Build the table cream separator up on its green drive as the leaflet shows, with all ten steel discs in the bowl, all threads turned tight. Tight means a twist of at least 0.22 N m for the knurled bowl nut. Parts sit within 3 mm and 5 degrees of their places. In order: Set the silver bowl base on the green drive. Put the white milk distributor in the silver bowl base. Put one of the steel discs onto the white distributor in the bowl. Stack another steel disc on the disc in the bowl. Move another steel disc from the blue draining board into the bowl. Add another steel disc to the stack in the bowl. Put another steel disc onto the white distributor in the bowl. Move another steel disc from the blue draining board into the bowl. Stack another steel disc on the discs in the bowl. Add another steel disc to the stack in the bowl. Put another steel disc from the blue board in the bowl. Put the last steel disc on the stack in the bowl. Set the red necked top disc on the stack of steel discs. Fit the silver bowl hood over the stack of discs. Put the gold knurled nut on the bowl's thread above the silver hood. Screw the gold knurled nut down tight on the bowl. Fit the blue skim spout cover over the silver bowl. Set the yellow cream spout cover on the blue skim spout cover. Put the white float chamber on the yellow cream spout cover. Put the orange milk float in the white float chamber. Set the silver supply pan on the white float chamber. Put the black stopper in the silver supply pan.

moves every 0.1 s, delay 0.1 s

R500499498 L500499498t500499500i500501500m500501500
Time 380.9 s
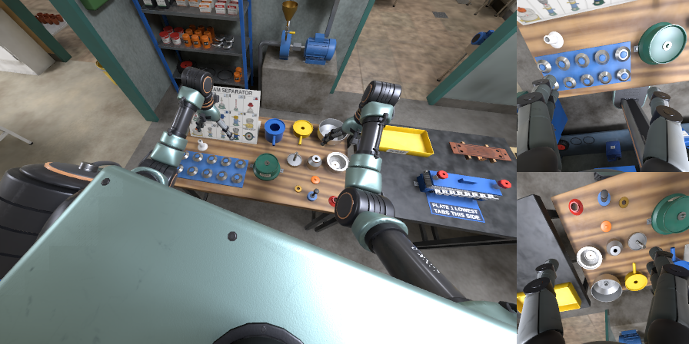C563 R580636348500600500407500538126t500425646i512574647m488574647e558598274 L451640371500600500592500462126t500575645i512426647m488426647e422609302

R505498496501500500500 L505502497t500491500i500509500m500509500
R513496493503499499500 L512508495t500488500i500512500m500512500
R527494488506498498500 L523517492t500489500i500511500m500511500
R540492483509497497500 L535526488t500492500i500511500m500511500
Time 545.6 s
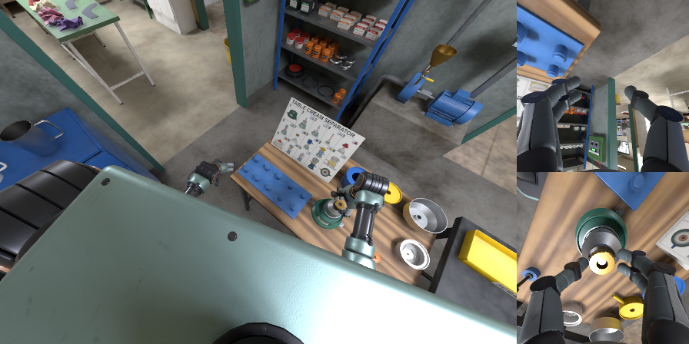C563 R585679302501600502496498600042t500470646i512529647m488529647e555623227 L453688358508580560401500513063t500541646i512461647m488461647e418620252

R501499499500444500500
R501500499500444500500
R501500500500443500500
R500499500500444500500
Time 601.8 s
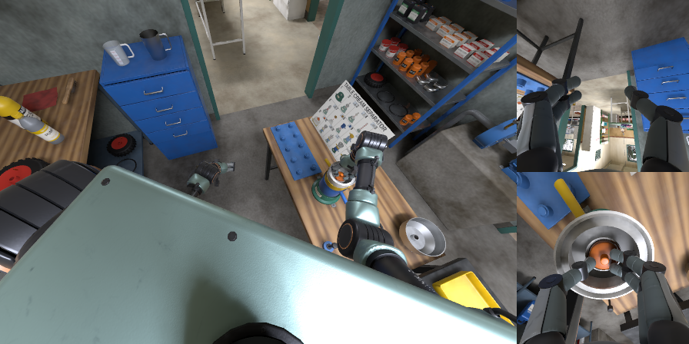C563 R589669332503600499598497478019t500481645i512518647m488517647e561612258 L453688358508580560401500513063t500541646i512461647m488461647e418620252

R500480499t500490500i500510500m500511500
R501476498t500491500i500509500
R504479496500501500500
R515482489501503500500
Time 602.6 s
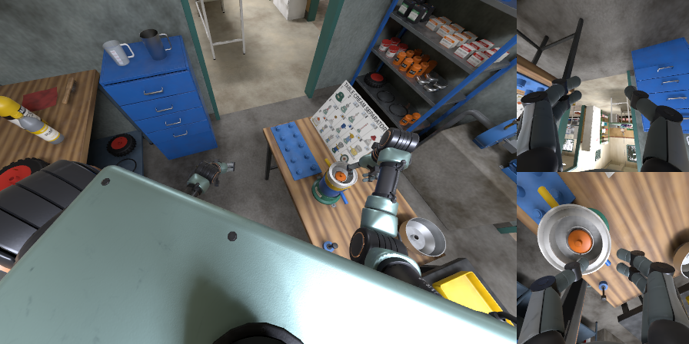C563 R605656322504600502594497467040t500471645i512528647m488528647e573614249 L453688358508580560401500513063t500541646i512461647m488461647e418620252

R548493469503509499500
R548494468503509499500
R547495469503509499500
R547496469502509499500
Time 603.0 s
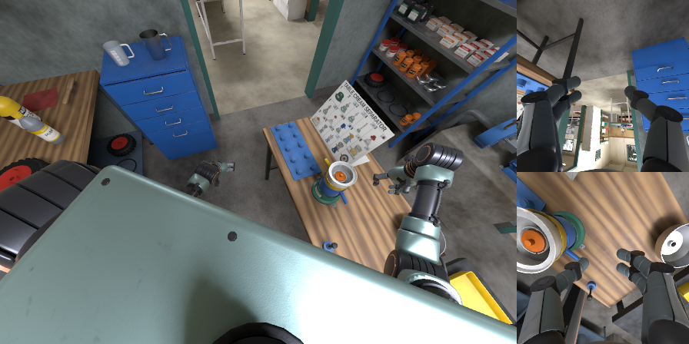C563 R623654311506600506590497457040t500471645i512528647m488528647e585613238 L453687358508580560401500513063t500541646i512461647m488461647e418620252

R548496468502508499500
R548498468502507499500
R547499468502507498500
R547500468502507498500
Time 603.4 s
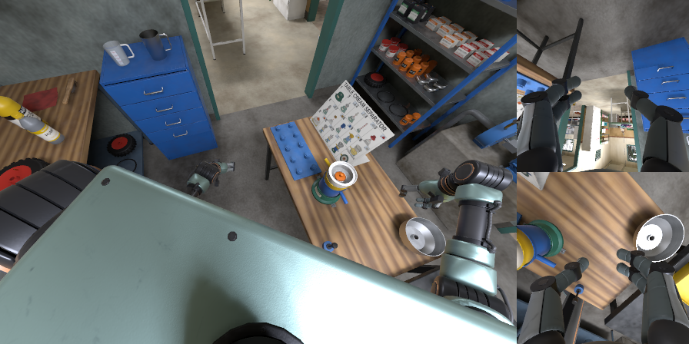C563 R643653297508599508584498446040t500471645i512528647m488528647e601607225 L453687358508580560401500513063t500541646i512461647m488461647e418620252

R546501469502506499500
R547501469502506499500
R546501469502506498500
R545501469502506498500
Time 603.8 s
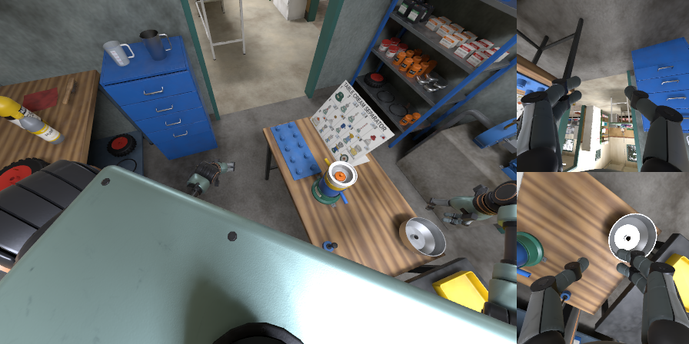C563 R664654284510599510579498439040t500471645i512528647m488528647e611598214 L453687358508580560401500513063t500541646i512461647m488461647e418620252

R544501470501506498500
R535500475501504498500
R522499484501503499500
R510499491
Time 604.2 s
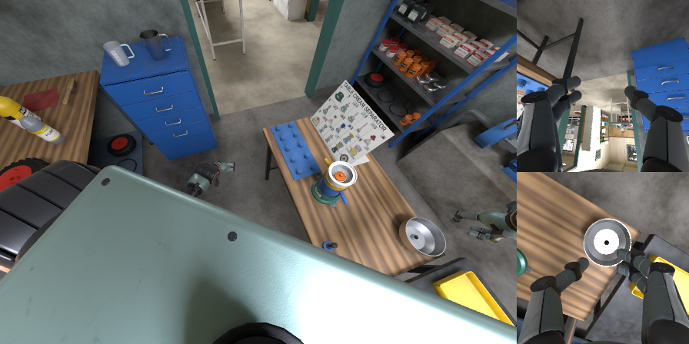C563 R680655273513599511574498433040t500471645i512528647m488528647e617591210 L453687358508580560401500513063t500541646i512461647m488461647e418620252

hold
hold
R498499500
hold
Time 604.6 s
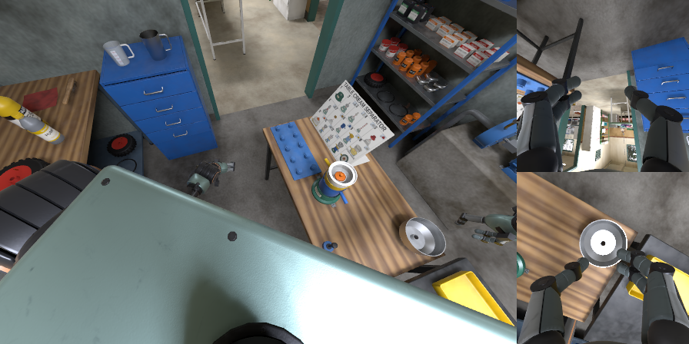C563 R682655272513599511573498432040t500471645i512528647m488528647e618590210 L453687358508580560401500513063t500541646i512461647m488461647e418620252

R499503499e500505501 L499503499e500504500
R499509499e500511500 L499510499e500511500
R498517500e500519500 L499518499e500518500
R498522500e499522501 L499523500e501521501
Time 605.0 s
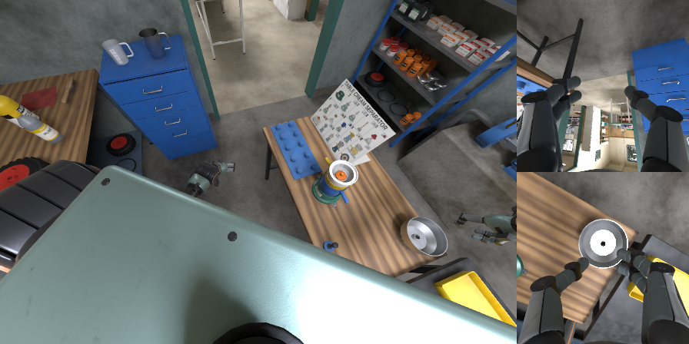C563 R682655272513599511573498432040t500471645i512528647m488528647e617589210 L453688358508580560401500513063t500541646i512461647m488461647e418619252

R499525499e498524502 L499526500e502522501
R500524499e499523502 L499525500e502522501
R499521500e500522501 L499522499e501522500
R499518500e500521500 L499519499e500521500
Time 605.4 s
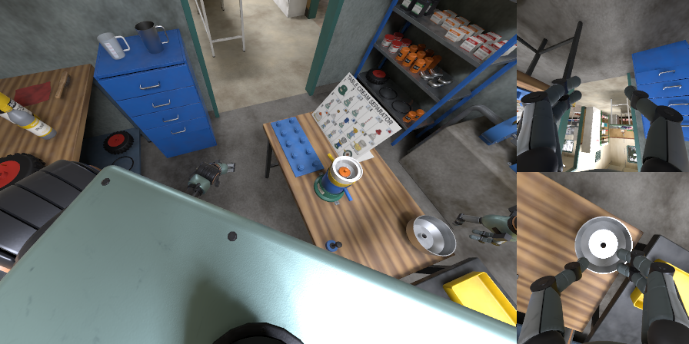C563 R682657272513599511573498432040t500471645i512528647m488528647e617589211 L453689358508580560401500513063t500541646i512461647m488461647e419619252

R499519499e500521500 L499520499e500521500
R499520499e500522500 L499521499e500521501
R498519500e500522500 L499520500e500521501
R498518500e500521500 L499519500e500521501
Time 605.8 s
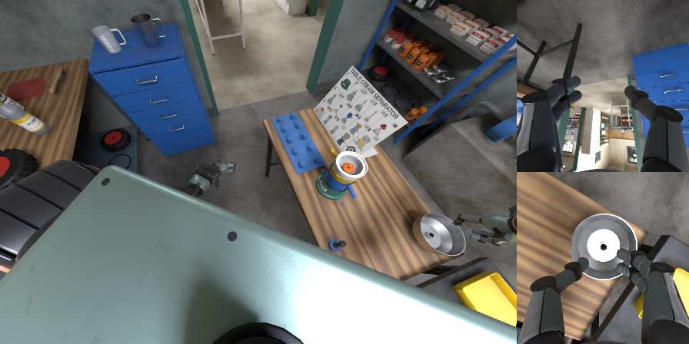C563 R682657272513599511573498432040t500471645i512528647m488528647e617589211 L453689358508580560401500513063t500541646i512461647m488461647e419619252

R499517499e500521499 L499518500e499521500
R499513499e502518498 L499514499e498520499
R499506499
hold
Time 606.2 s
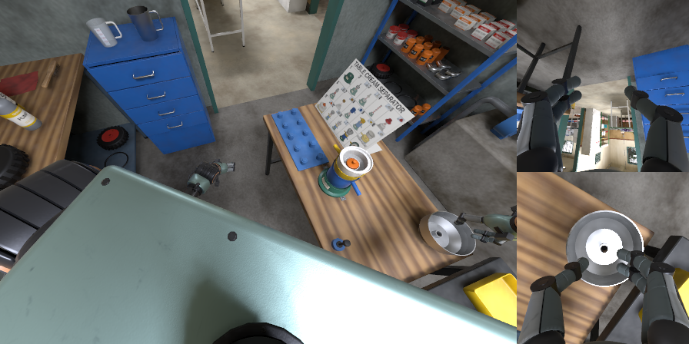C563 R682655272513599511574498432040t500471645i512528647m488528647e617589210 L453688358508580560401500513063t500541646i512461647m488461647e418619252

hold
hold
hold
R499506499 L499500500
R499512498500500499500
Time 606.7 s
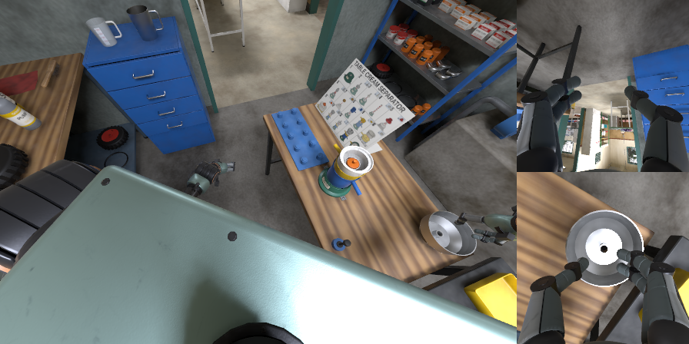C563 R682655272513599511573498432040t500471645i512528647m488528647e617590210 L453687358508580560401500513063t500541646i512461647m488461647e418620252

R499517497
R500517498
R499516498
R499510499
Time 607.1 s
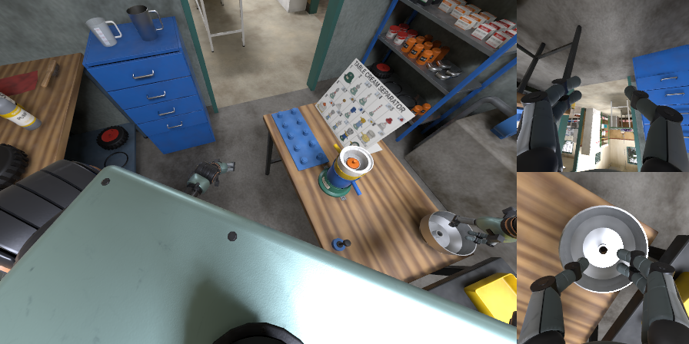C563 R682662271514598511573497432040t500471645i512528647m488528647e616592212 L453687358508580560401500513063t500541646i512461647m488461647e418620252

R498505500
hold
hold
hold
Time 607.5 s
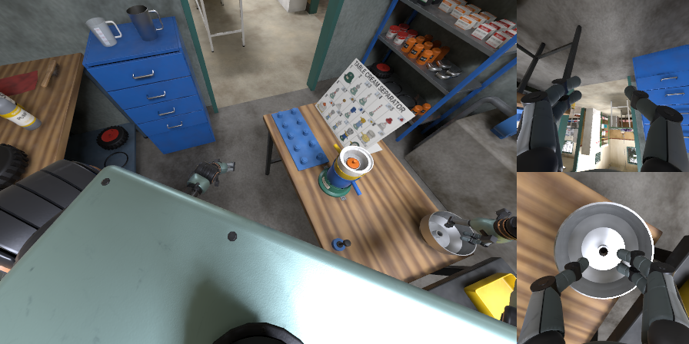C563 R682665271514598511574497432040t500471645i512528647m488528647e615593213 L453687358508580560401500513063t500541646i512461647m488461647e418620252

hold
R500508499500501500500
R500518499t500504500i500495500m500495500
R499528499t500505500
R500532499m500495500
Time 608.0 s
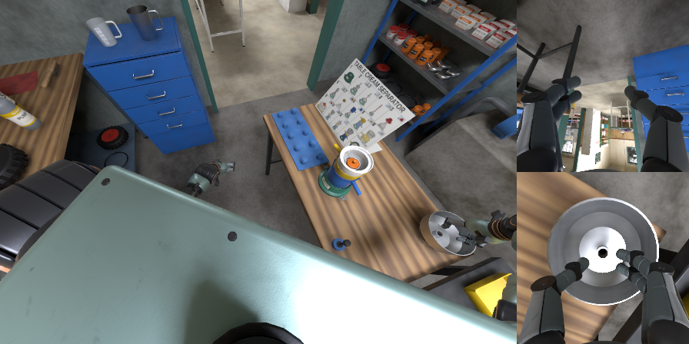C563 R683670271514598511573497432036t500473645i512526647m488526647e614595216 L453687358508580560401500513063t500541646i512461647m488461647e418620252

R500531499t500504499i500497499m500497499
R499525500t500510497i500492498m500492498
R498514500t500507500i500495500m500495500
R498506499t500502501
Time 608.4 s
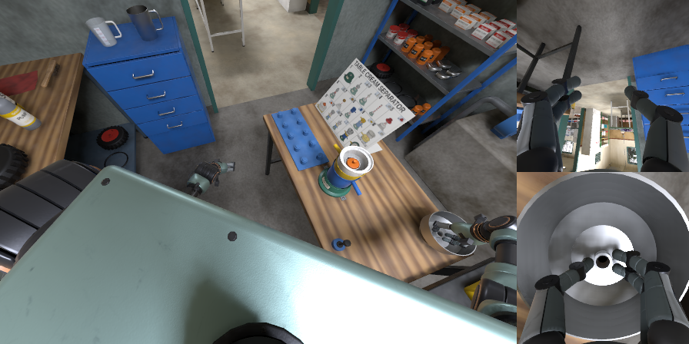C563 R683683271513599511573497432022t500480644i512519646m488519646e612596224 L453687358508580560401500513063t500541646i512461647m488461647e418620252

Rt500497502i500501501m500501501
R500500499t500510496i500492497m500492497
Rt500522489i500484493m500484493
R499498500t500518492i500487495m500487495
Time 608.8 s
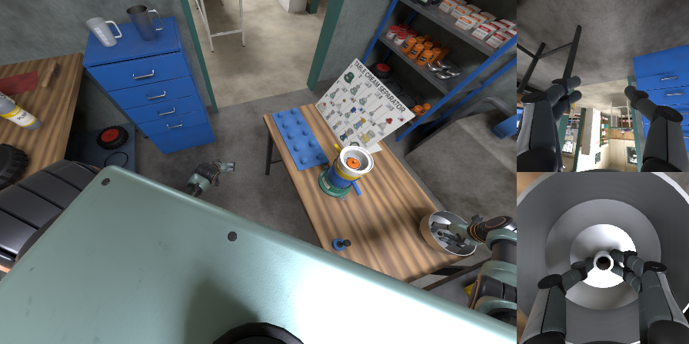C563 R683684271514598511573497432017t500482644i512517646m488517645e612596226 L453687358508580560401500513063t500541646i512461647m488461647e418620252

R499492499i500487495
R498484501t500517492i500486494m500487495
R494477508t500520491i500484494m500484494
R487472518t500523489i500481492m500482493
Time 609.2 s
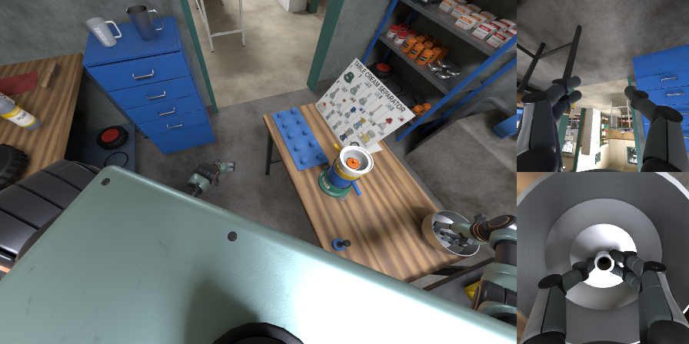C563 R682680271514598510573497432017t500483644i512517645m488517645e612597223 L452687358508580560401500513063t500541646i512461647m488461647e418620252

R480469528t500525487i500479491m500480492
R476465536
R473465539t500526486i500478490m500479491
R473465540
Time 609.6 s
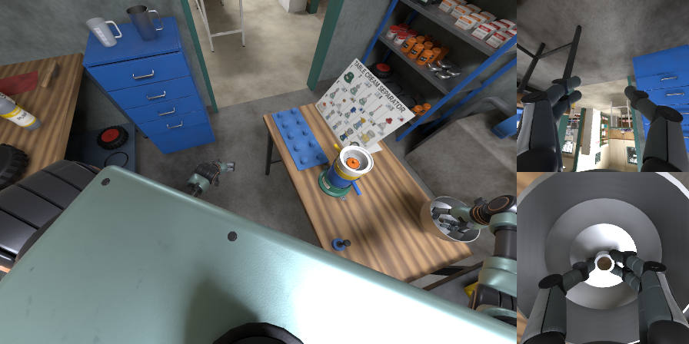C563 R674668284514598511573497432016t500483644i512516645m488516645e611598222 L453687358508580560401500513063t500541646i512461647m488461647e418620252

R473466540
R474466539
R473465541
R473466540
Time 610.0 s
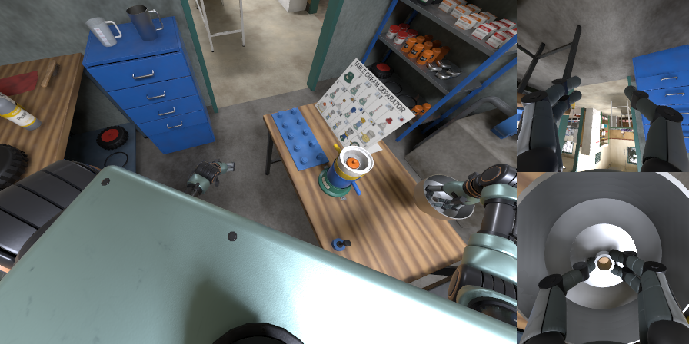C563 R662652304514598511573497432016t500483644i512516645m488516645e606600234 L453687358508580560401500513063t500541646i512461647m488461647e418620252

R473468539
R473467539
R473466540
R473466540
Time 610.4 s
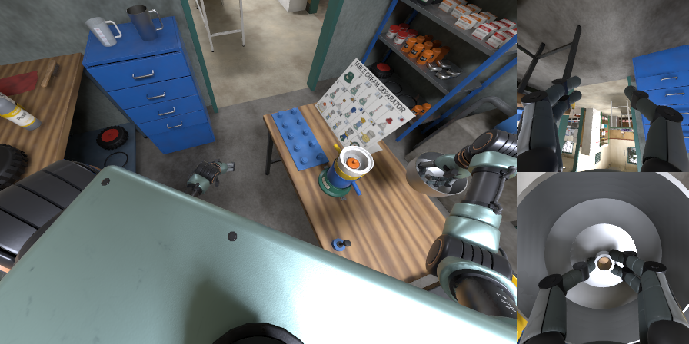C563 R652639321514598511573497431016t500483644i512516645m488516645e601598249 L453687358508580560401500513063t500541646i512461647m488461647e418620252

R473467540
R473467540
R474468539
R475469536
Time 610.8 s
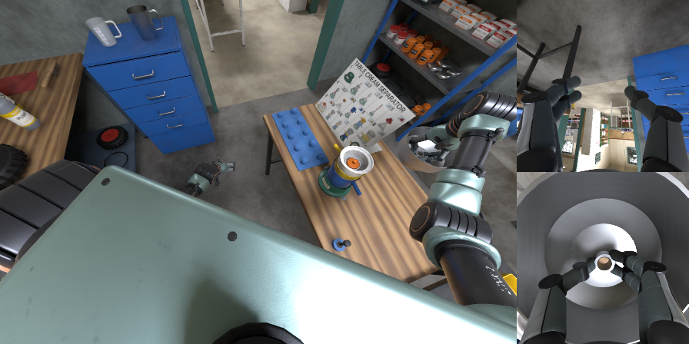C563 R642627336514598511573497432016t500483644i512516645m488516645e596592262 L453688358508580560401500513063t500541646i512461647m488461647e418620252

R480474529501499500500
R486483519
R493491508
hold
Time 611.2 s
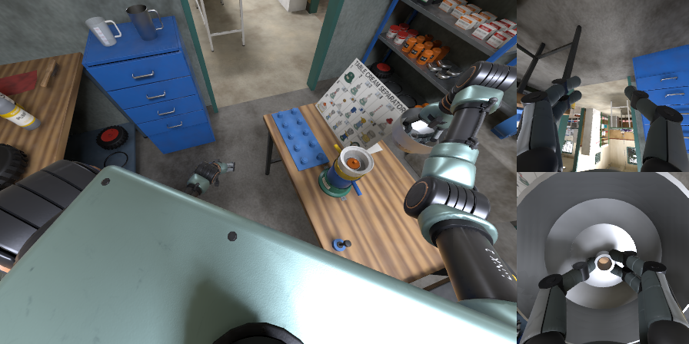C563 R635619348514598511573497432016t500483644i512516645m488516645e591583273 L453688358508580560401500513063t500541646i512461647m488461647e418620251

L500499499
hold
B499501500
B495506500
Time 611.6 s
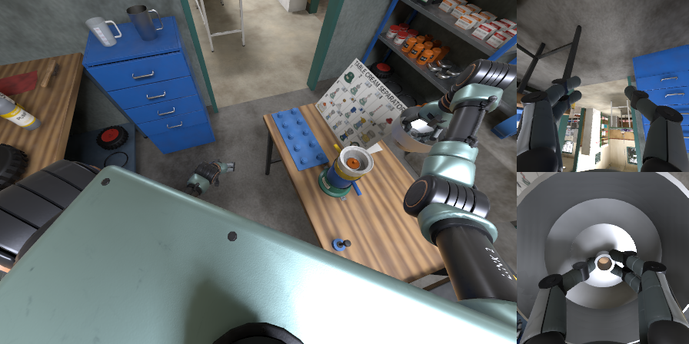C563 R635618348514598511573498432016t500483644i512516645m488516645e590583274 L453688358508580560401500513063t500541646i512461647m488461647e418620252

B487515500
R497496498500500499500 B477527499
B469536499
B463543499
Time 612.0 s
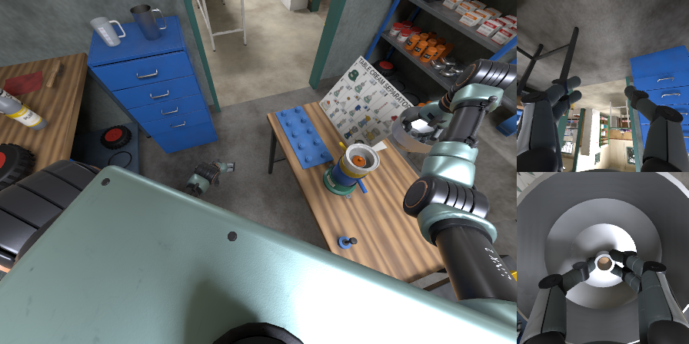C563 R634619347514598511573497432016t500483644i512516645m488516645e590583274 L451687357507580560401500513063t500541646i512461647m488461647e418620251

B460546499
B461546498
B465541498
B470535499
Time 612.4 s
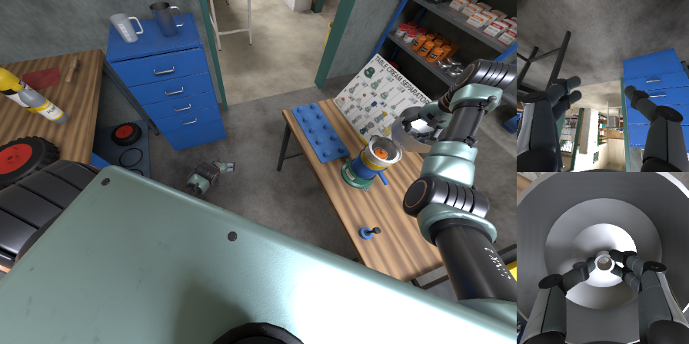C563 R635618348515598511573497432016t500483644i512516645m488516645e592583274 L453688358508580560401500513063t500541646i512461647m488461647e419620252

Rt500525487i500477490m500478490 B478526500
B487515500
R503500499
hold
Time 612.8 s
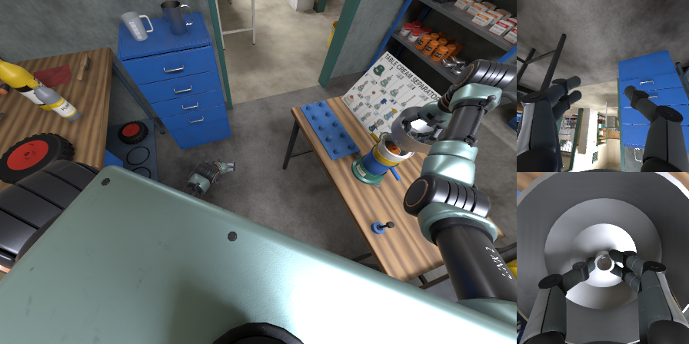C563 R636618348515598511573497432016t500483644i512516645m488516645e593583275 L454688358508580560401501513063t500541646i512461647m488461647e420620253

hold
hold
R496495497500500500500
R495495497
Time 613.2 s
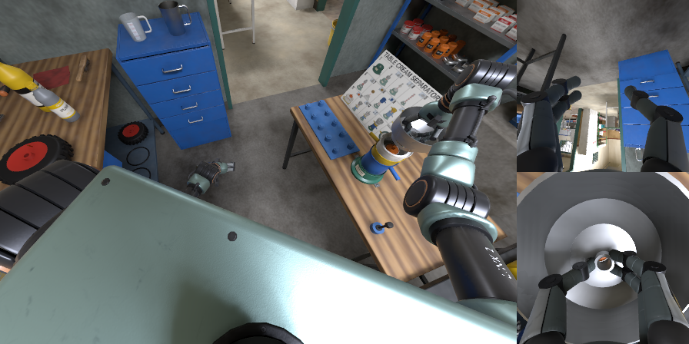C563 R635619348514598511573497432016t500483644i512516645m488516645e589583273 L452688358508580560401500513063t500541646i512461647m488461647e417620251

hold
hold
hold
hold
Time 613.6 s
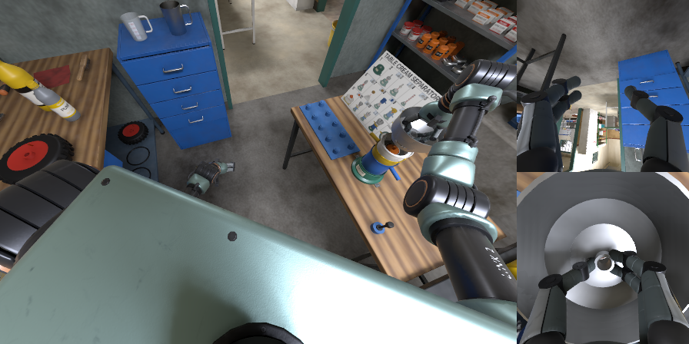C563 R635619348514598511573497432016t500483644i512516645m488516645e590583274 L453688358508580560401500513063t500541646i512461647m488461647e418620252

R498502500
R497506501
R497510502
R498510502
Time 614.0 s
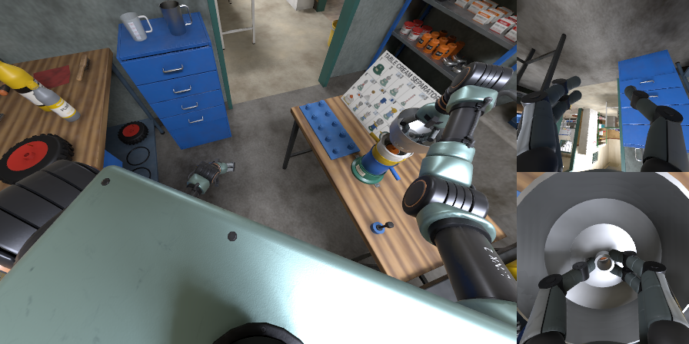C563 R635621348514598511573497432016t500483644i512516645m488516645e590583274 L453688358508580560401500513063t500541646i512461647m488461647e418620252

R498506501
hold
hold
hold
hold
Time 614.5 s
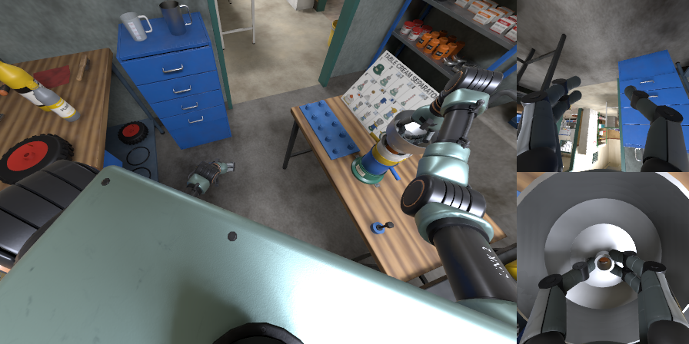C563 R634624349514598511573497432016t500483644i512516645m488516645e589583274 L453688358508580560401500513063t500541646i512461647m488461647e418620252

R500504499498500501500
R500510499496500501500
R499511499
R499510499t500519492i500483493m500483493
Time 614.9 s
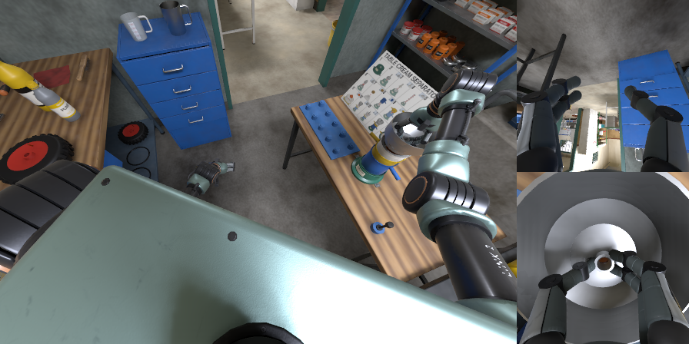C563 R634627349513599507573495432016t500483644i512516645m488516645e589581275 L453688358508580560401500513063t500541646i512461647m488461647e418620252

R499506498t500507498i500494498m500494498
R499502498t500499500i500501500m500501500
Rt500498499i500502500m500502500
Rt500498499i500503500m500503500
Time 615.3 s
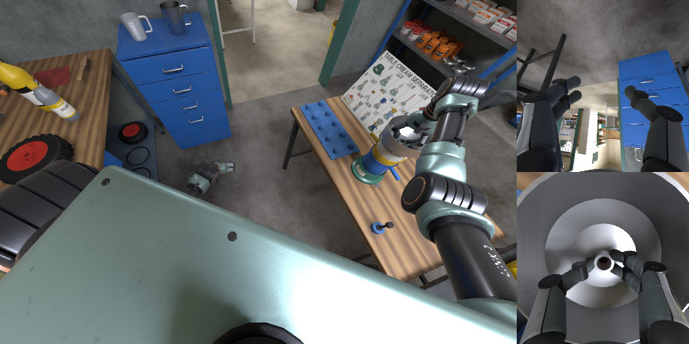C563 R634630349513599507573495432019t500481645i512518646m488517646e589582275 L453688358508580560401500513063t500541646i512461647m488461647e418620252

Rt500497500i500504500m500504500
Rt500491501i500509500m500509500
Rt500496501i500504500m500504500
R500493498t500495501i500505501m500505501
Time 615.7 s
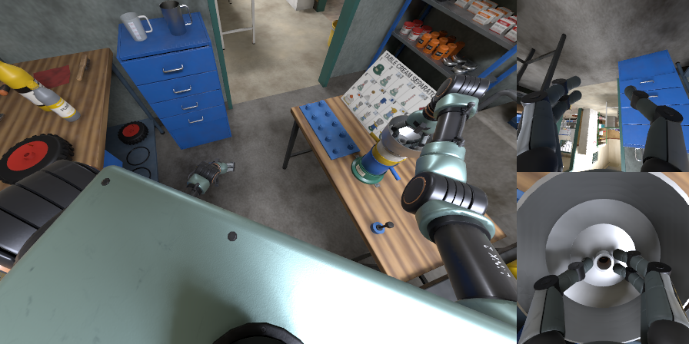C563 R634630349513599507573495432033t500474645i512525646m488524646e589582275 L453688358508580560401500513063t500541646i512461647m488461647e418620252

R500484498
R500470498
R499459499i500501500
R500455498
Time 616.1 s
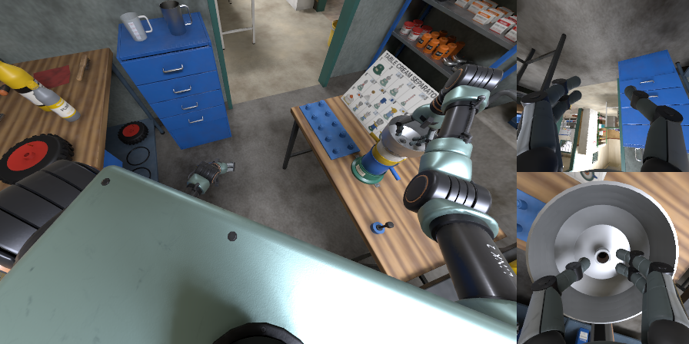C563 R634619349513599508573495432037t500473645i512527647m488526647e590579276 L453688358508580560401500513063t500541646i512461647m488461647e418620252

R502458495500499500500
R508468488499498500500
R515479480499497501500
R524490470499495502500
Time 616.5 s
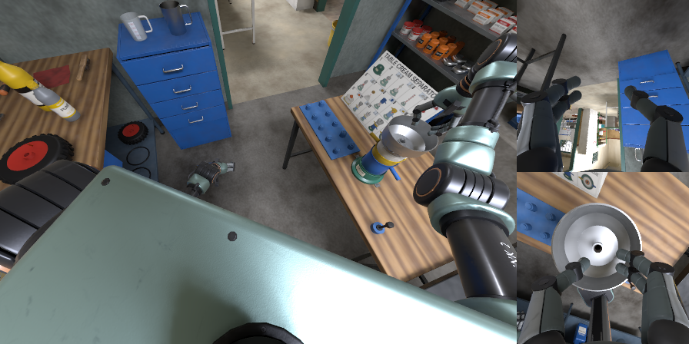C563 R638605345513599507575495434037t500473645i512527647m488526647e594576276 L453688358508580560401500513063t500541646i512461647m488461647e418620252

R531500461498493502500
R534508455498493502500
R531514455498493502500
R525520453498492502500
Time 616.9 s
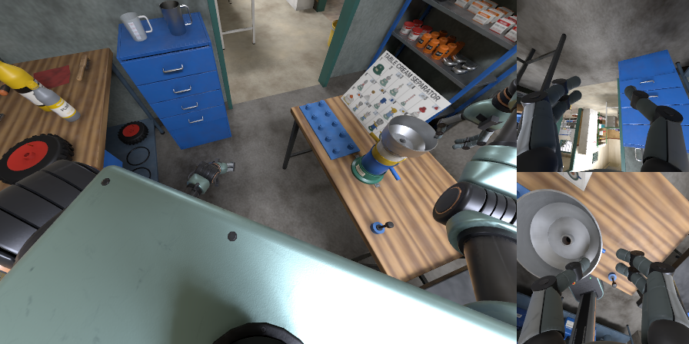C563 R651608328509599506582496442037t500473645i512527647m488526647e604581264 L453688358508580560401500513063t500541646i512461647m488461647e418620252

R516525454498492502500
R504530454498492501500
R493531457498493501500
R483533460498493501500
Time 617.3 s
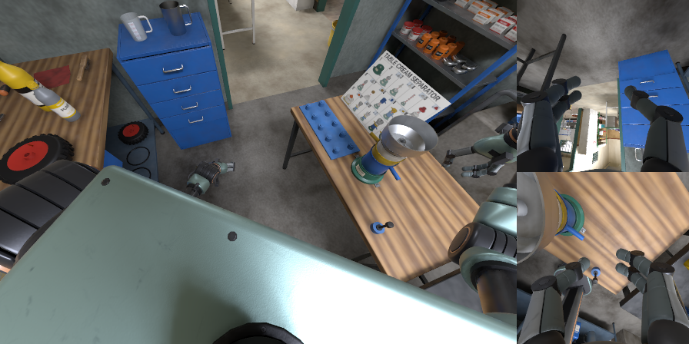C563 R654619311507600504587496451037t500473645i512527647m488526647e609589249 L453688358508580560401500513063t500541646i512461647m488461647e418620252

R476533463498493502500
R471534466498494502500
R468534467498495501500
R467533470498495501500
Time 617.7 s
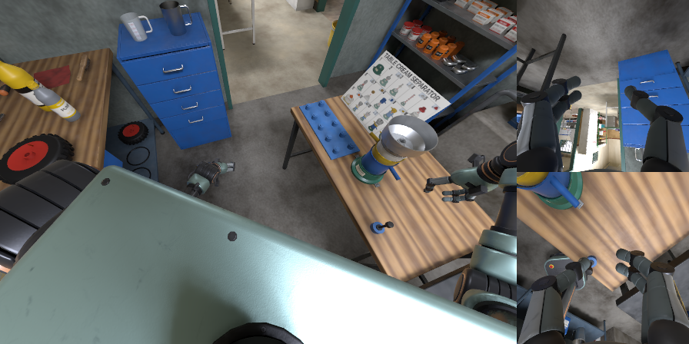C563 R644633296505600502592496460037t500473645i512527647m488526647e609599228 L453688358508580560401500513063t500541646i512461647m488461647e418620252

R466534470498495501500
R467535471498495502500
R468535472498495502500
R474531478499496501500
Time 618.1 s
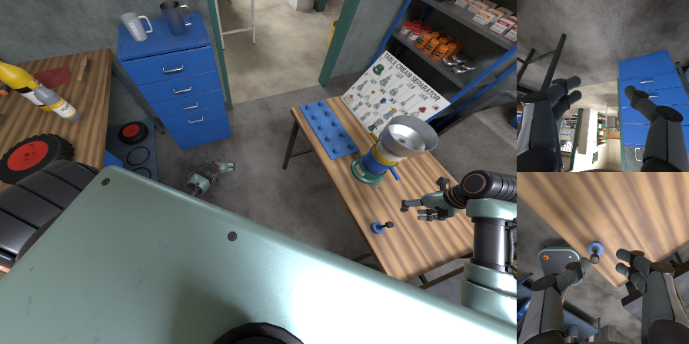C563 R630648283503600500594497467037t500473645i512527647m488526647e604605211 L453688358508580560401500513063t500541646i512461647m488461647e418620252

R483524486500497500500
R491518493
R497515497
R500509499
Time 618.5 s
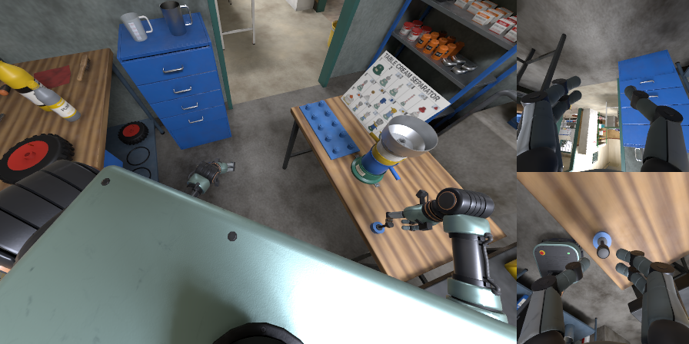C563 R623659278503600499596497471037t500473645i512527647m488526647e599608203 L453688358508580560401500513063t500541646i512461647m488461647e418620253

hold
R499499499
hold
hold
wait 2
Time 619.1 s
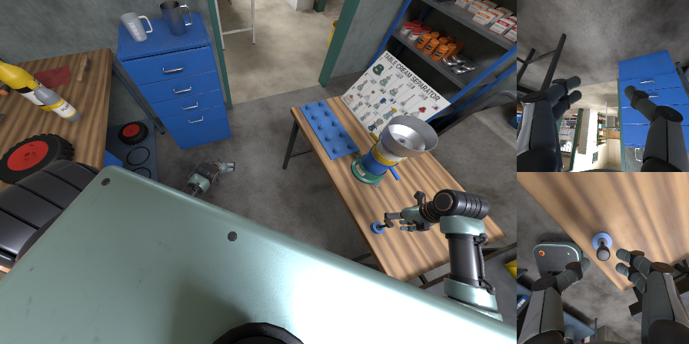C563 R623660278503600499596497471037t500473645i512527647m488526647e598609203 L453688358508580560401500513063t500541646i512461647m488461647e418620252

R499499501
hold
hold
R500504499t500501500i500498500m500498500
R500510499t500503500
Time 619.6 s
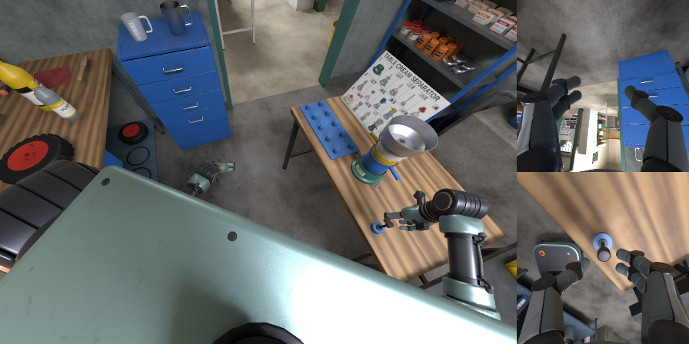C563 R623661278503600499596497471037t500473645i512527647m488526647e597609204 L453688358508580560401500513063t500541646i512461647m488461647e418620252

R499514500t500513496i500490497m500490497
R499514500t500506500i500493500m500493500
R499510500t500510501i500489501m500489501
R500505499t500505502i500494501m500494501
